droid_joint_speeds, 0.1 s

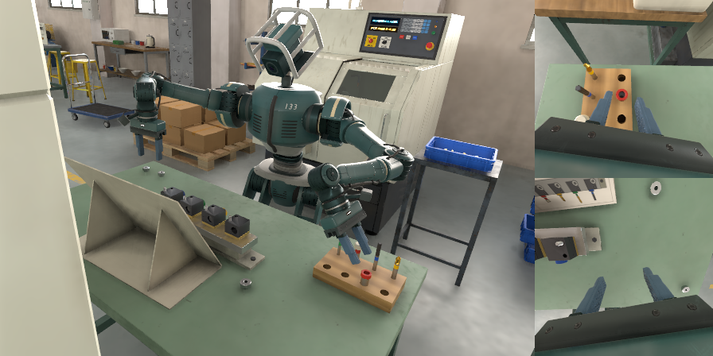R joints 115 62 -104 103 -77 96 41, 439 -313 182, 0 -1 -100, 0 -100 1, 66. L joints 78 50 -75 84 -135 105 93, 557 430 111, 16 60 -79, 92 -37 -10, 40. Torso joints 367. Base. Camera 1327 496 631, -84 -35 -41, -41 91 6

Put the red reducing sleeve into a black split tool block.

[0.00, 0.01, 0.00, 0.00, 0.00, 0.00, 0.00, 0.40, -0.09, 0.01, 0.05, -0.18, -0.09, -0.10, 0.34, 0.64, 0.000, 0.000, 0.000, 0.00]
